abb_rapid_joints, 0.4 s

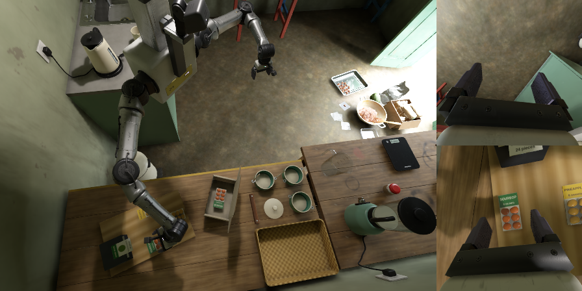R joints 86 56 -112 56 67 -87 -58, 521 -676 100, -29 -57 -77, -89 45 0, 74. L joints 27 84 -30 126 -98 88 6, 375 425 168, 6 -1 -100, -53 -85 -3, 94. Torso joints 322. Base. Camera 679 -490 1192, -20 32 -93, 80 60 4
T_ROB_R: MoveAbsJ [85.7,56.4,-112.2,55.6,67.3,-87.0,-58.0], vmax, fine, tool0;
T_ROB_R: g_MoveTo 74.2;
T_ROB_L: MoveAbsJ [26.8,83.6,-30.2,125.6,-98.3,87.5,6.3], vmax, fine, tool0;
T_ROB_L: g_MoveTo 94.0;
Set_torso [321.5];
Set_base [0.0,0.0,0.0];

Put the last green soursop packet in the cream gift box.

T_ROB_R: MoveAbsJ [84.9,57.0,-112.0,53.3,66.7,-85.4,-60.3], vmax, fine, tool0;
T_ROB_L: MoveAbsJ [26.7,83.6,-30.3,125.6,-98.4,87.5,6.4], vmax, fine, tool0;
Set_base [0.2,-0.1,0.0];
